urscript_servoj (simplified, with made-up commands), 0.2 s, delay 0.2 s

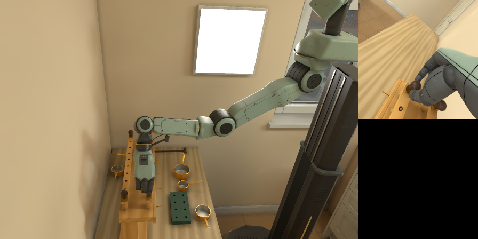R joints -18 55 45 37 -93 -77, 705 333 360, 0 0 -100, -16 99 0, 12, tips 19 34 149, 20 78 150, 8 52 88, -13 48 78. Torso joints 833. Base. Camera 571 1096 1147, 3 -86 -51, -100 -7 5
servoj([-0.3135, 0.9646, 0.7792, 0.6379, -1.6184, -1.3445])
rq_move(229)
set_thumb([0.019, 0.034, 0.149])
set_index([0.020, 0.078, 0.150])
set_middle([0.008, 0.052, 0.088])
set_ring([-0.013, 0.048, 0.078])
set_torso([0.833])
set_base([0.000, 0.000, 0.0000])

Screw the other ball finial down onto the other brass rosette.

servoj([-0.3137, 0.9639, 0.7561, 0.6371, -1.5986, -1.3596])
rq_move(233)
set_thumb([0.019, 0.035, 0.149])
set_index([0.020, 0.076, 0.150])
set_ring([-0.013, 0.048, 0.077])
set_base([0.000, 0.000, -0.0002])
